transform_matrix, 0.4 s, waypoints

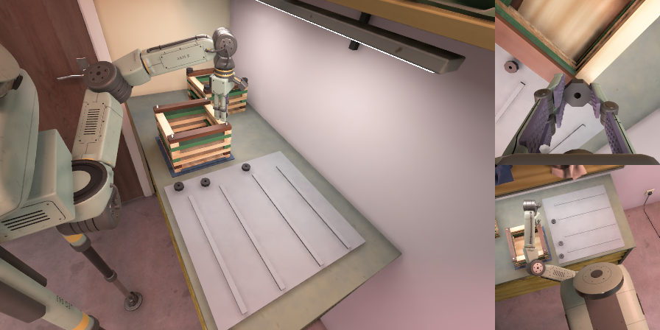R 688 232 212, 0 0 -100, 76 65 0, 32. Base. Camera 357 -448 674, 41 59 -69, 87 -49 10
matrix: -0.655 0.756 0.000 0.688 0.756 0.655 0.004 0.232 0.003 0.003 -1.000 0.212; gripper: 0.032
base: 0.000 0.000 0.000

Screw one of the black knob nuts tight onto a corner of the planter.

matrix: -0.758 0.652 0.000 0.695 0.652 0.758 -0.004 0.221 -0.002 -0.003 -1.000 0.212; gripper: 0.023
